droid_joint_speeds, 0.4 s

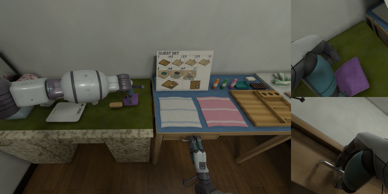R joints 14 45 -43 95 -115 -70 146, 526 -294 675, 97 1 -23, 23 -1 97, 26, tips 22 34 153, 30 81 155, 6 81 155. L joints 103 38 -98 100 34 -67 86, 805 110 809, 6 1 -100, -99 -14 -6, 94, tips 21 -1 153, 30 -115 155, 5 -115 154. Torso joints 442. Base. Head 0 46. Camera 215 0 1398, 70 0 -72, 0 -100 0

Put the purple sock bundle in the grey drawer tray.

[0.01, -0.01, 0.00, -0.01, 0.00, 0.01, 0.00, 0.91, 0.000, 0.019, 0.002, 0.000, -0.021, 0.001, 0.000, -0.023, 0.000, 0.02, -0.03, -0.04, -0.08, 0.04, 0.07, -0.04, 0.21, 0.000, 0.000, 0.000, 0.000, 0.000, 0.000, 0.000, 0.000, 0.000, 0.001, 0.000, 0.000, 0.000, 0.00, 0.00]
